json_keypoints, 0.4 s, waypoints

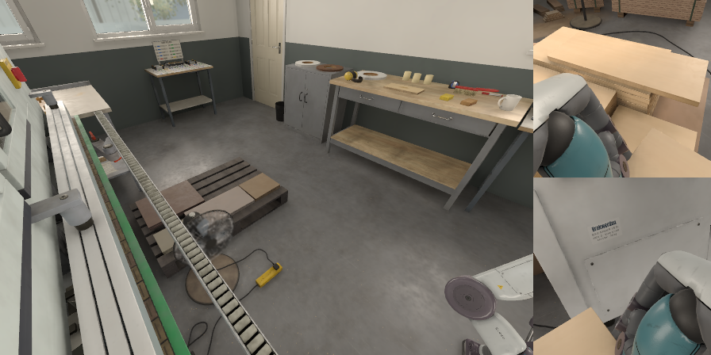R 703 -184 576, 57 34 -75, 50 -87 -1, 0, tips 30 55 100, 26 60 154, 9 54 93. L 796 275 581, 21 -42 -88, -74 -66 13, 0, tips 30 -55 100, 25 -63 155, 9 -55 93. Base. Camera 791 -903 1518, -70 -37 -61, -46 89 -2
{"right": {"points": [635.4, -224.9, 666.1, 698.4, -175.3, 576.2, 708.4, -192.6, 575.9], "thumb": [29.6, 54.7, 99.8], "index": [25.7, 60.2, 153.8], "middle": [8.8, 54.4, 93.0]}, "left": {"points": [770.1, 324.8, 686.9, 788.5, 268.0, 582.3, 803.2, 281.2, 579.6], "thumb": [29.7, -54.7, 99.7], "index": [25.2, -63.1, 154.7], "middle": [8.9, -54.6, 93.3]}, "base": [0.0, 0.0, 0.000]}

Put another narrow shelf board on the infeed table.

{"right": {"points": [636.9, -209.9, 668.0, 699.4, -157.6, 579.3, 709.8, -174.7, 578.8], "index": [33.5, 27.3, 135.1]}, "left": {"points": [767.2, 306.0, 686.2, 784.2, 246.3, 583.0, 799.3, 259.1, 580.0], "index": [33.2, -26.1, 134.7]}, "base": [46.8, -63.0, -0.108]}
